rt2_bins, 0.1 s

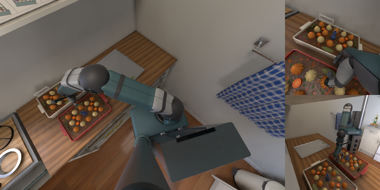R 330 612 76, -42 15 -89, 86 38 -34, 17, tips 16 24 106, 17 70 108, 6 43 74. Base. Camera -6 159 790, 35 -9 -93, -25 -97 0

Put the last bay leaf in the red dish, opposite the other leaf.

0 130 115 136 127 127 130 179 128 123 131 127 134 133 128 128 128 128 128 128
